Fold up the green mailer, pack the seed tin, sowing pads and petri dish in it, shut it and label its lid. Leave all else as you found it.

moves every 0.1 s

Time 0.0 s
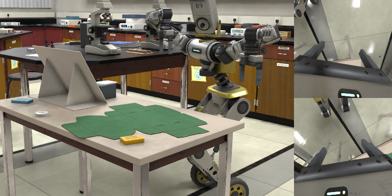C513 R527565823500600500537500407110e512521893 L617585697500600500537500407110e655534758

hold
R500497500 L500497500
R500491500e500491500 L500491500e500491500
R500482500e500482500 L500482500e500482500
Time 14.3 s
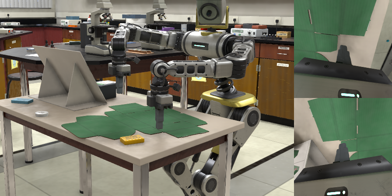C513 R468598690501600501561500420000e475533761 L512610602500600500544500410000e582555620

R465533502499499501500
R469529502500499501500
R479520501500499501500
R490512500
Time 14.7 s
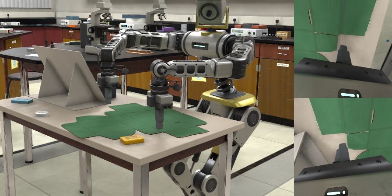C513 R457609690500600500562500421000e475541759 L512610602500600500544500410000e582555620

R496505500
R498502500500500500500
hold
hold
hold
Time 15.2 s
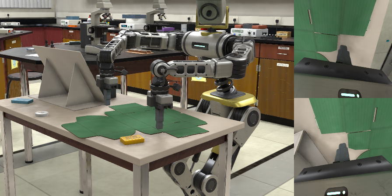C513 R456610690500600500562500421000e475542759 L512610602500600500544500410000e582555620

R500511500 L500511501
R500521500 L499520502
R501520499 L498518503
R502510497 L497509503
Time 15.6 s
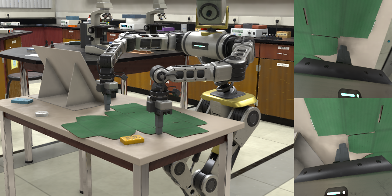C513 R456616690500600500562500421000e475545758 L511616603500600500544500410000e581558621

R503503495 L497504505
R503501494499500501500 L497501506499500501500
R503499495496500505500 L497499505497500506500e513498495
R501497497492500510500e495489516 L498497502495500512500e525498491
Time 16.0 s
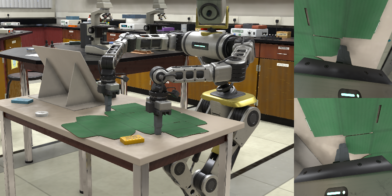C513 R457617689497600498562501421000e475545758 L511616604497600497545499411000e583558620

R501494497489500513500 L498494502494501516500
R502491497488500515500 L498491503493501517500
R503490497488500514500 L497489503492499517500
R503489496489502513500 L497489504493497516500
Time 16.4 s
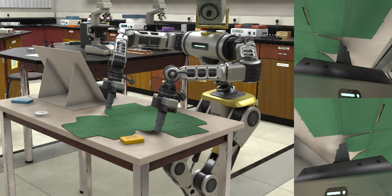C513 R457614688478596485561501421000e473540766 L510614604477597488545499411000e596558617

R504487495493508509500 L497488506496492511500
R506486494495513503500 L497487508500487506500
R507485491492510496500e500494503 L495485510506490505500
R508484488487504492500e498497513 L493484512513497508500
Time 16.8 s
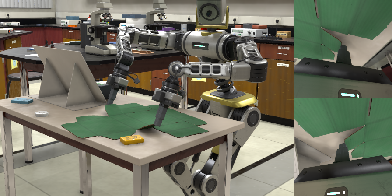C513 R459608686468592478549496413000e473537768 L509608607466592480558504418000e600557616

R510485485484501490500e497503517 L490486516516500510500
R512488482483500489500e497508517 L489489518517500510500
R513493479484499489500e498509510 L487493521518501509500
R513495478486499489500 L486495521516501508500
